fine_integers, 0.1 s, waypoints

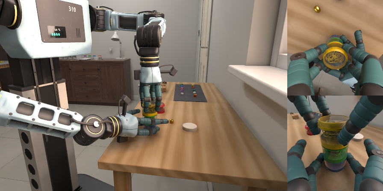R 460 18 818, 30 93 -19, 95 -31 0, 112, tips 19 -66 131, 19 66 131, -19 30 137, -19 -30 137. L 462 21 872, 0 0 -100, 63 -77 0, 27, tips 19 21 130, 19 -22 131, -19 -24 131, -19 24 131. Base. Camera 736 -501 1077, -48 84 -27, 87 49 -2
46012,1767,81849,-15970,-11619,-13213,11170,1859,-6594,13112,1857,6583,13116,-1857,3018,13670,-1857,-2972,13696,46186,2135,87237,-29573,-10565,-25,2693,1930,2100,12969,1857,-2212,13057,-1857,-2421,13064,-1857,2391,13057,0,0,0

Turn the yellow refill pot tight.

46047,1794,81828,-15948,-11695,-13140,11170,1859,-6583,13117,1857,6567,13123,-1857,1651,13478,-1857,-1548,13478,46186,2135,86637,-31064,4679,-76,1275,1844,33,12104,1857,1011,11511,-1857,1037,11385,-1857,-977,11429,-15,32,2
